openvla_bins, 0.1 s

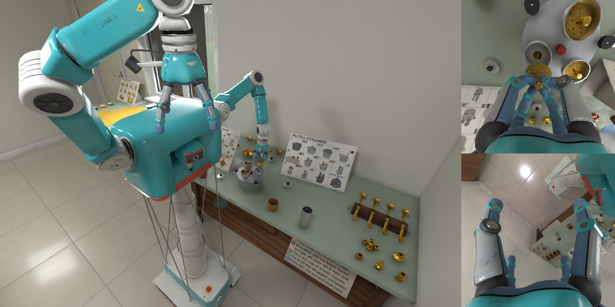R -91 -80 455, 0 83 55, 61 -44 66, 126, tips 0 -73 123, 72 0 123, 0 72 123, -72 0 123. L 193 41 1346, 1 84 55, -94 20 -29, 6, tips 0 12 123, 10 0 123, 0 -7 122, -9 0 123. Base. Camera 970, 0 -84 -55

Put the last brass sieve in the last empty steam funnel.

128 128 128 128 128 128 255 128 128 128 128 128 128 128 128 128 128 128 128 126 131 126 128 128 128 0 128 128 128 128 128 129 128 127 130 128 128 128 128 128 128
